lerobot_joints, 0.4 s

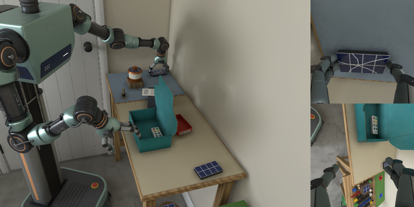R joints 2 4 127 28 -100 -19, 474 -157 152, 41 39 -82, 73 40 55, 107, tips 0 -63 145, 12 61 147, -12 61 147. L joints 30 48 38 28 -81 0, 409 723 18, -13 19 -97, -82 -57 0, 111, tips 0 65 146, 12 -64 146, -12 -62 147. Torso joints 762. Base. Camera 744 -859 836, -18 81 -56, 97 24 4
{"right_j1.pos": 2.1, "right_j2.pos": 4.4, "right_j3.pos": 126.8, "right_j4.pos": 27.6, "right_j5.pos": -100.2, "right_j6.pos": -18.6, "right_grip.pos": 85, "right_thumb_x.pos": 0.0, "right_thumb_y.pos": -62.9, "right_thumb_z.pos": 145.5, "right_index_x.pos": 11.5, "right_index_y.pos": 61.0, "right_index_z.pos": 146.9, "right_middle_x.pos": -11.5, "right_middle_y.pos": 60.9, "right_middle_z.pos": 146.9, "left_j1.pos": 29.6, "left_j2.pos": 48.4, "left_j3.pos": 37.6, "left_j4.pos": 28.1, "left_j5.pos": -80.5, "left_j6.pos": 0.0, "left_grip.pos": 88, "left_thumb_x.pos": 0.0, "left_thumb_y.pos": 64.9, "left_thumb_z.pos": 145.8, "left_index_x.pos": 11.5, "left_index_y.pos": -64.1, "left_index_z.pos": 146.3, "left_middle_x.pos": -11.5, "left_middle_y.pos": -62.3, "left_middle_z.pos": 147.0, "t1.pos": 762.1, "forward.pos": 0.0, "left.pos": 0.0, "turn_left.pos": 0.0}

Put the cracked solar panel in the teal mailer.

{"right_j1.pos": 2.1, "right_j2.pos": 4.4, "right_j3.pos": 126.8, "right_j4.pos": 27.6, "right_j5.pos": -100.2, "right_j6.pos": -18.6, "right_grip.pos": 85, "right_thumb_x.pos": 0.0, "right_thumb_y.pos": -62.7, "right_thumb_z.pos": 145.5, "right_index_x.pos": 11.5, "right_index_y.pos": 61.3, "right_index_z.pos": 146.8, "right_middle_x.pos": -11.5, "right_middle_y.pos": 61.2, "right_middle_z.pos": 146.8, "left_j1.pos": 28.9, "left_j2.pos": 49.0, "left_j3.pos": 39.2, "left_j4.pos": 28.8, "left_j5.pos": -81.7, "left_j6.pos": 0.4, "left_grip.pos": 86, "left_thumb_x.pos": 0.0, "left_thumb_y.pos": 66.3, "left_thumb_z.pos": 145.8, "left_index_x.pos": 11.5, "left_index_y.pos": -56.7, "left_index_z.pos": 146.7, "left_middle_x.pos": -11.5, "left_middle_y.pos": -62.0, "left_middle_z.pos": 146.9, "t1.pos": 762.1, "forward.pos": 0.0, "left.pos": 0.0, "turn_left.pos": 0.0}
